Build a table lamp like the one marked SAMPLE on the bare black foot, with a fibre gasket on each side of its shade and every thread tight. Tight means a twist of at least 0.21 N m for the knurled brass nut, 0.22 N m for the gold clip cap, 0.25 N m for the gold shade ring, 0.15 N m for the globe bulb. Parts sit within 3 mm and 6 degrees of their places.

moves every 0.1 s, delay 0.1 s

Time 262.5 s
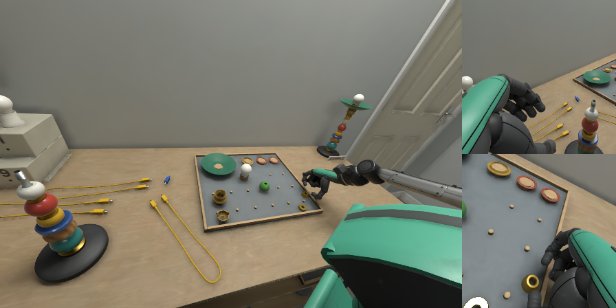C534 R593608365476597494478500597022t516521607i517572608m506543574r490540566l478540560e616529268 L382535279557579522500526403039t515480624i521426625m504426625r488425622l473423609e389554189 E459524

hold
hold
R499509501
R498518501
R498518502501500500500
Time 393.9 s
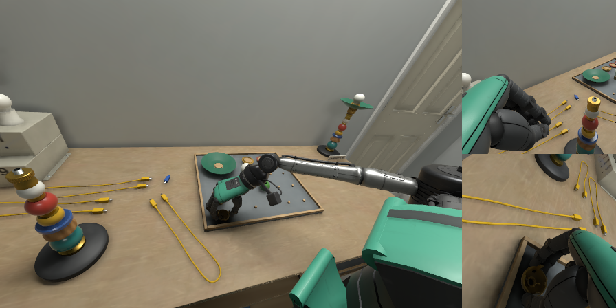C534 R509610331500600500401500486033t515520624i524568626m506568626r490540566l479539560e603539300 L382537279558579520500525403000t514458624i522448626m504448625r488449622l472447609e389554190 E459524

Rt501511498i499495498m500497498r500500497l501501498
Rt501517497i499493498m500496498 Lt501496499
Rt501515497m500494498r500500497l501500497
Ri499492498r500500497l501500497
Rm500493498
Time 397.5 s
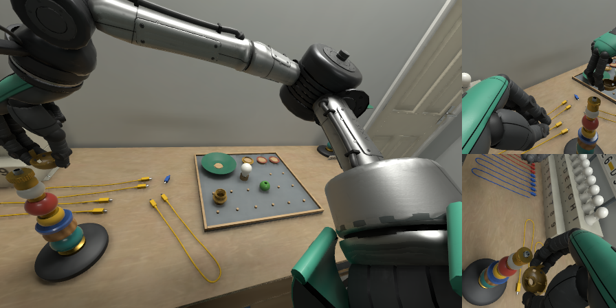C534 R429546303501600500402501517031t515522624i524568625m506568625r490542556l478542551e533507323 L382537279558579520500525403000t514457624i522448626m504448625r488449622l472447609e389554190 E459524

R485497496
R496500499
R500499501
hold
hold
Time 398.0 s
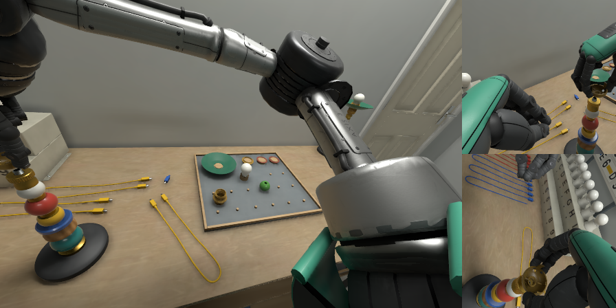C534 R421545300500600500402500520031t515522624i524568625m506568625r490542556l478542551e525505320 L382537279558579520500525403000t514457624i522448626m504448625r488449622l472447609e389555190 E459524

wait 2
R500501500
R500503501
R500504501
R500505501
R499506500t502514497r500501500
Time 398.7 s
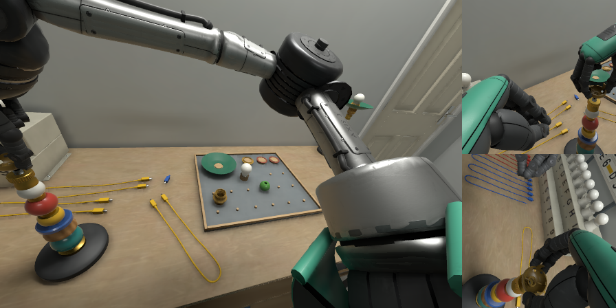C534 R420547301500600500402500520031t515522624i524568625m506568625r490542556l478542551e525506321 L382537279558579520500525403000t514457624i522448626m504448625r488449622l472447609e389555190 E459524

R499506500
R500504500
R500499500
hold
R500500499
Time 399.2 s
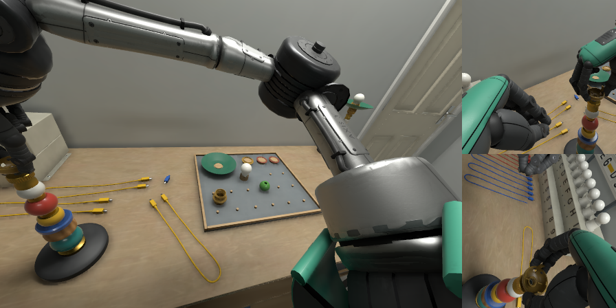C534 R420548301500600500402500520030t516522624i524567625m506567625r490543556l478542551e525507321 L382537279558579520500525403000t514457624i522448626m504448625r488449622l472447609e389555190 E459524

hold
hold
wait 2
R501500500500507500500
R501500500500522499500
R500501500500535499500
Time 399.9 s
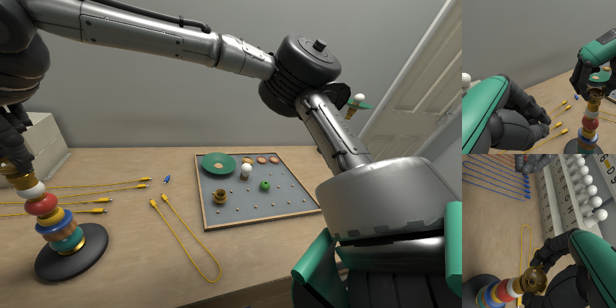C534 R420548301500600500406500533030t516522624i524567625m507567625r490543556l478542551e524504320 L382537279558579520500525403000t514457624i522448626m504448625r488449622l472447609e389555190 E459524

R500501500501544500500
R500501501501548500500t502515497i499494499m499495499
R500501501501549500500
R500501501501550500500
R499501501501550499500
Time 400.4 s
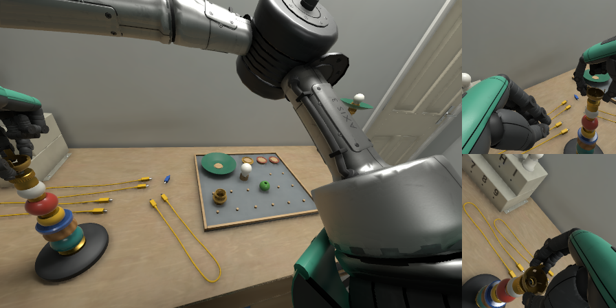C534 R420548301499600500455500589030t515522624i524567625m506567625r490543556l478542551e513497311 L382537280558579520500525403000t514457624i522448626m504448625r488449622l472447609e389555190 E459524

R499501501501550499500
R500501501501549499500
R500501501501547500500
R500501501500544499500
R500501501500534499500
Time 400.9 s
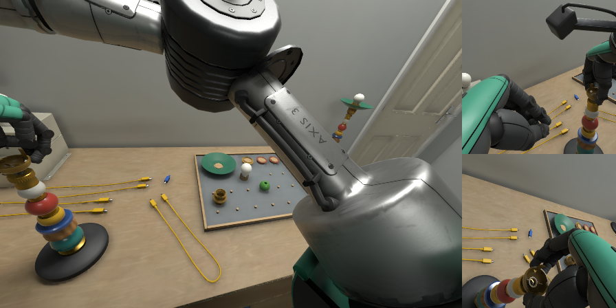C534 R420548301500600501541499591030t514522624i524567625m505567625r490543556l478542551e494500297 L382537279558579520500525403000t514457624i522448626m504448625r488449622l472447609e389555190 E459524

R500501501500517500500
R500501501500505500500
R500501502500501500500t505515497m500494498
hold
R500500500
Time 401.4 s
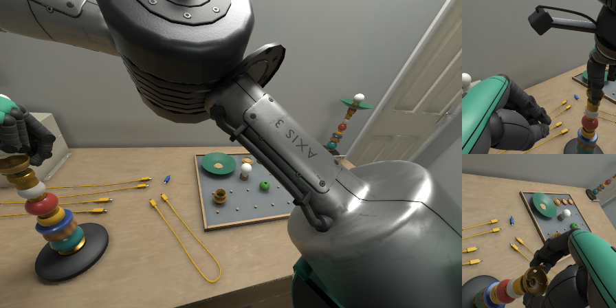C534 R420548301500600501561499580030t514522624i524567625m505568625r490543556l478542551e488501290 L382537280558579520500525403000t514457624i522448626m504448625r488449622l472447609e389555190 E459524

hold
hold
hold
R500501502499491500500t502512498i499495499m500495499e505500509
R499502502499480500500t501505499i500498499m500498499e512503520
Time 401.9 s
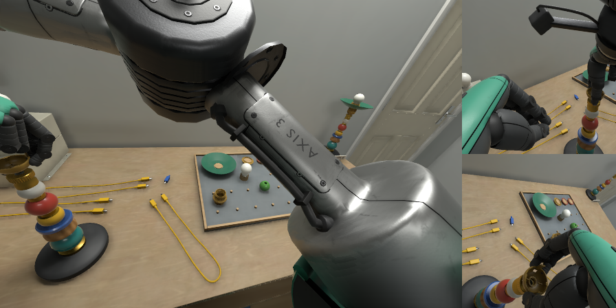C534 R421548301501600500557499582030t516522624i524567625m505567625r490543556l478542551e489501291 L382537280558579520500525403000t514457624i522448626m504448625r488449622l472447609e389555190 E459524

R499501502499463501500t499500500i500501500m500501500
R499501503499449501500t499499500m500502500e536489533
R501500502500441500500t499498500i500503500m500502500
R502499500500439500500t499499500i500503500m500503500
R502498500499439500500t499497500i500507500m500506500r500499501l500500501
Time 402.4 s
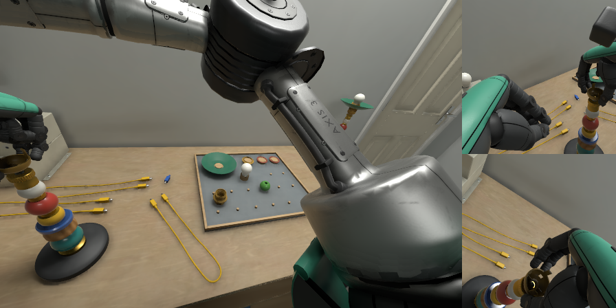C534 R420549302500600500471500596036t516518625i524570625m505570625r490543556l478542551e507499308 L382537279558579521500525403000t514457624i522448626m504448625r488449622l472447609e390554190 E459524

R501498500499439500500t499495499i500508500m501507500r500498503l501498503
R500499500499439500500i500506500m501506500r500499503l501497504e540523531
R500499499499439500500t499499500r500498506l500499503
R500498499499441501500t500502500r500499505l500499502
R500499500498443501500r500500504l500500502e508532514
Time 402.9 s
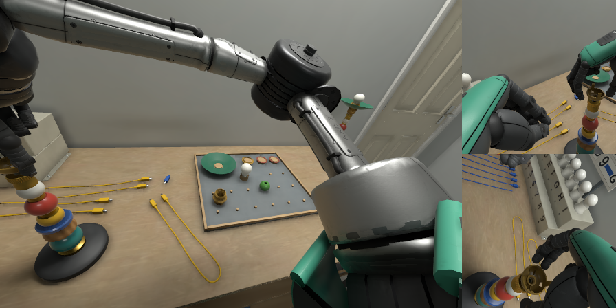C534 R420549301501600501404501527048t515514624i524577625m506577625r490541561l478540555e522508321 L382537279558579520500525403000t514457624i522448626m504448625r488449622l472447609e389554190 E459524

R500499501498445501500r500500502e497525507
R500499501499446501500r500500502l500500502
R499498500499445501500r500500502e472520495
R499499500498442500500r500500502l501500502
R500499500498449500500
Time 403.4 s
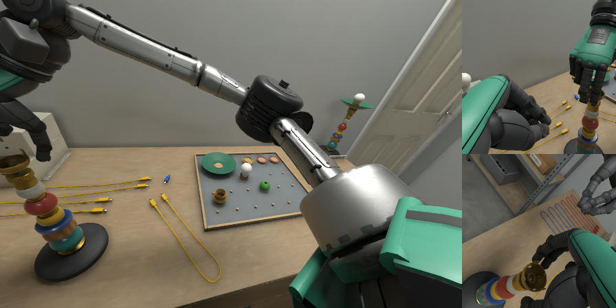C534 R420548302500600501433501426046t515516624i524577625m506577625r490541566l478539558e513523322 L382536279558579520500525403000t514457624i522448626m504448625r488449622l472447609e389554190 E459524

R500500499499463500500
R500499499500479500500l500500501
hold
R501499500500498500500
hold
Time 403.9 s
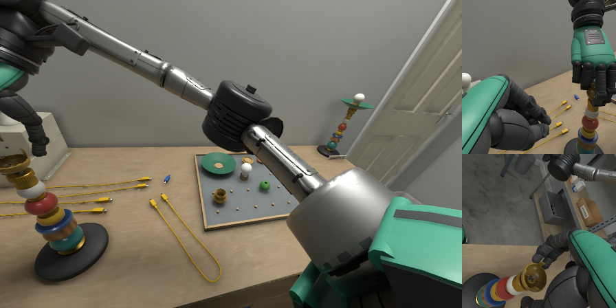C534 R420548302500600500464500407046t515516624i524577625m506577625r490540566l479539559e504524316 L382536279558579520500525403000t514457624i522448626m504448625r488449622l472447609e389554190 E459524

hold
R500499499t500503500i500497500m500497500
R500499498t500504500i500495500m500495500
Rt500504500
Rt500504500i500495500m500495500
Ri500496500m500496500
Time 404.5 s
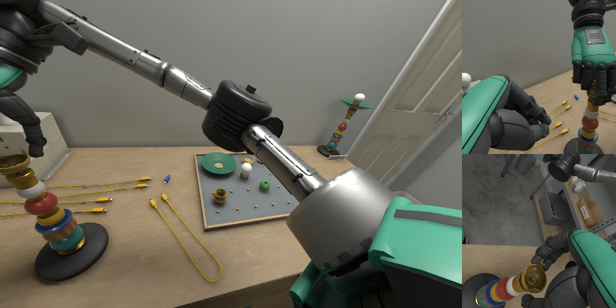C534 R420548301500600500464500407038t515520624i524573625m506573625r490540566l479539559e504524316 L382536279558579520500525403000t514457624i522448626m504448625r488449622l472447609e389554190 E459524

Rt500503500i500499500
Rt500499500i500499500m500499500
Rt500505499i500497499m500498499r500500499l500500499
Rt500510498i499494499m500495498r500500497l500500497
Rt501513498i499493499m500494498l501500497
R501499500r500500497
Ri499492498m500493498r500500497l501501498
R501499500500502499500t501512497i499491498l500500498
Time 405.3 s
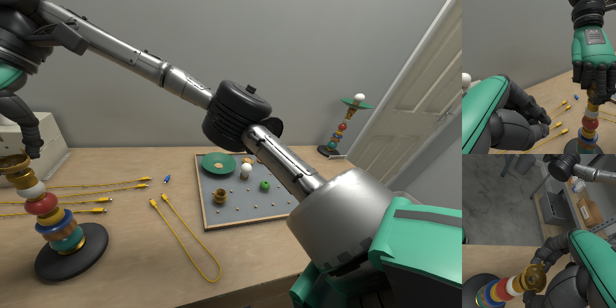C534 R420548301500600500464500407031t515524624i524571626m506570625r490540563l479539556e504524316 L382536279558579520500525403000t514457624i522448626m504448625r488449622l472447609e389554190 E459524

R501499500500509499500t501511497i499492498r500500497l500500498e510497505
R501499500500519500500t501511498r500500497l500500498
R501500501500536500500t501510498i499493499m500494499l500501498
R502500501501552500500r500501497l500501498e542488518
R502500500501557500500l500501498
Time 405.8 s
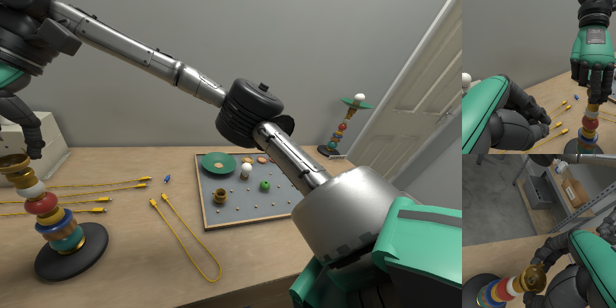C534 R421548301501600500439501421031t515523624i524570625m507569625r490540559l479540553e511523321 L382536279558579520500525403000t514457624i522448626m504448625r488449622l472447609e390554190 E459524

R502501500500557501500t502509498m499495498
R502502500500555501500t502508499i499494499r499501499l500501499e522471498 Le500501499
R502502500501554500500t503507499i499495499
R502502500501555500500m500496499r499501499
R501502500501558500500r500501499
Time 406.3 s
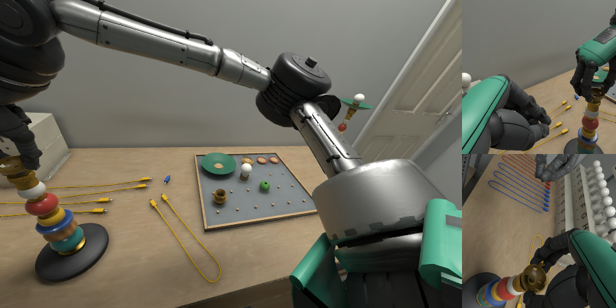C534 R421548301501600499402501520031t515524624i524571626m506569625r490542557l478542551e525507321 L382537280558579520500525403000t514457624i522448626m504448625r488449622l472447609e389554190 E459524

R501502500501560500500t501507499e471470473
R501502500502561499500
R501502499502561499500t500508498m500496499e457482464
R501502499501561499500r500501500
R500501500501561499500i499494499
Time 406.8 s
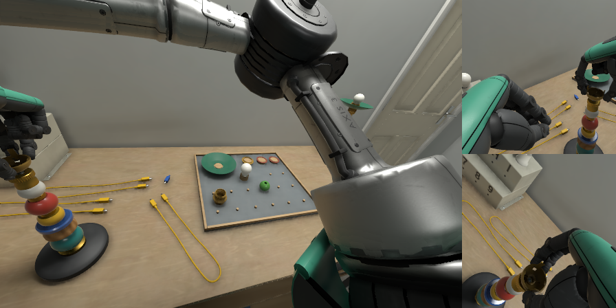C534 R421548301500600499462501592031t516523624i524570626m506569625r490543556l478542551e511496309 L382537279558579520500525403000t514457624i522448626m504448625r488449622l472447609e389554190 E459524

R500501499501561499500t501510498e451520469
R500501499502553499500t502512498m500496499e461518470
R500502499501537499500
R501501499501521499500
Rt503511498
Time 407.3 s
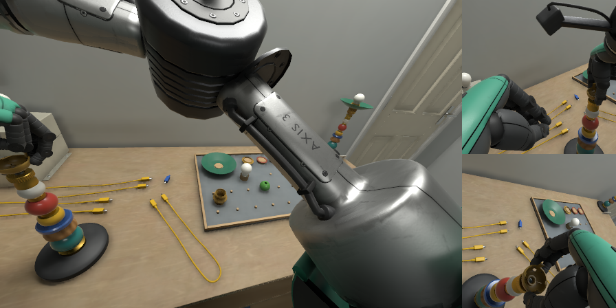C534 R421548301500600500554500584031t514523624i524569625m506568625r490543556l478542551e491501293 L382537279558579520500525403000t514457624i522448626m504448625r488449622l472447609e390554190 E459524

hold
Rt502510498m500497499
Rt502509499
R500501500500499500500t501506499i500497499m500498500
R500501501500491500500t500502500i500499500m500499500
R500501501500479500500t500499500i500501500m500501500e511501518
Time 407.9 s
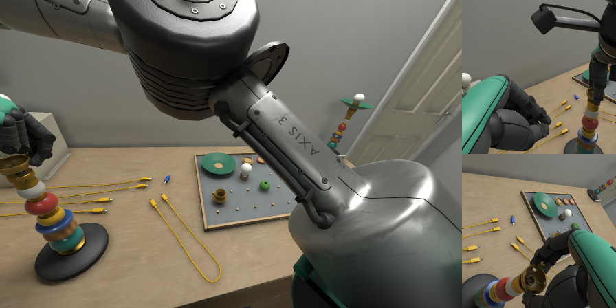C534 R421548301500600500558500581032t515523624i524570625m506569625r490543556l478542551e489501290 L382537279558579520500525403000t514457624i522448626m504448625r488449622l472447609e389554190 E459524

R499501502499462500500t500499500i500501500
R499501502499448500500t500498500i500502500m500502500e536489532
R501499501500441500500t500498500i500503500m500503500
R502498499500440500500t500497500i500504500m500504500
R501499499499440500500t499497500
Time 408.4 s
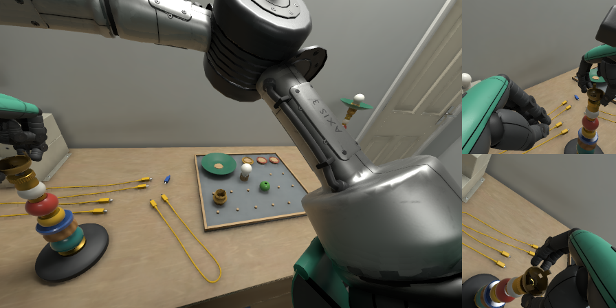C534 R421549301501600500479500598038t515519624i524573626m506572625r490543556l478542551e503498304 L382537280558579521500525403000t514457624i522448626m504448625r488449622l472447609e389554190 E459524

R500500500499439500500t500499500i500503500m500503500r500498503l500499503
R500500500498439500500r500499503e538525531
R500499500498440501500i500501500m500502500r500498507l501498506
R500498499498442501500l500499503
R500498500499444501500r500500504l500500503e507530513
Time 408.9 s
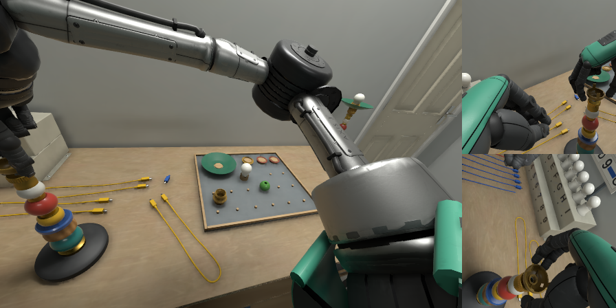C534 R421548301501600500401501515043t515518624i524576626m506576625r490541563l478540556e524512323 L382537279558579520500525403000t514457624i522448626m504448625r488449622l472447609e389554190 E459524

R500499500499446501500r500500502l500500502e495523506
R500499501498447501500r500500502
R499499500498445500500
R499500500498442500500l501500501e458516486
R499500499498450500500r500499501
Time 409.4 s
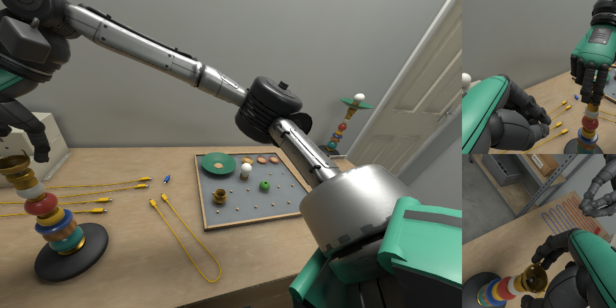C534 R421548301500600501426501432043t515518624i524576626m506576625r490541565l478540558e518522323 L382537279558579520500525403000t514457624i522448626m504448625r488449622l472447609e389554190 E459524

R500499499499465500500
R501500499500480500500l500499501
hold
hold
R500500500500500499500
